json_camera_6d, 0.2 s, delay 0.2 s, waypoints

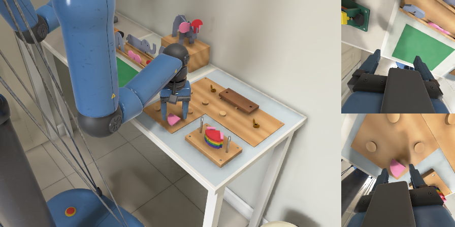R 12 3 1040, -1 76 65, 99 -6 9, 59. L -318 -344 1279, -1 76 65, 81 39 -44, 94. Base. Camera 709, 1 -76 -65
{"right": {"position": [0.012, 0.003, 1.040], "rotation": [-0.104, -0.646, 0.756, 0.994, -0.057, 0.088], "gripper": 0.059}, "left": {"position": [-0.318, -0.344, 1.279], "rotation": [0.585, -0.518, 0.624, 0.811, 0.387, -0.439], "gripper": 0.094}, "base": [0.000, 0.000, 0.000]}

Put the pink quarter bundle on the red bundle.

{"right": {"position": [0.012, 0.012, 1.047], "rotation": [-0.107, -0.645, 0.757, 0.994, -0.059, 0.091], "gripper": 0.043}, "left": {"position": [-0.318, -0.345, 1.279], "rotation": [0.585, -0.518, 0.624, 0.811, 0.388, -0.439], "gripper": 0.094}, "base": [0.000, 0.000, 0.001]}
